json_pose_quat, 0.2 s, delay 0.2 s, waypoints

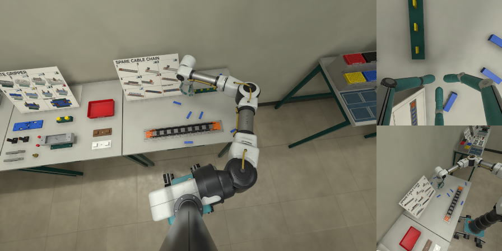R 650 -204 78, -1 0 -100, -77 64 1, 19, tips 0 -16 200, 14 8 200, -14 8 200. Base. Camera 35 -23 1095, 34 -10 -93, -28 -96 0
{"arm": {"position": [0.650, -0.204, 0.078], "rotation": [0.006, 0.427, -0.904, -0.001], "gripper": 0.019, "thumb": [0.000, -0.016, 0.200], "index": [0.014, 0.008, 0.200], "middle": [-0.014, 0.008, 0.200]}, "base": [0.000, 0.000, 0.000]}

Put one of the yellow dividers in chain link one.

{"arm": {"position": [0.695, -0.267, 0.048], "rotation": [0.004, 0.427, -0.904, 0.002], "index": [0.013, 0.007, 0.200], "middle": [-0.013, 0.008, 0.200]}}
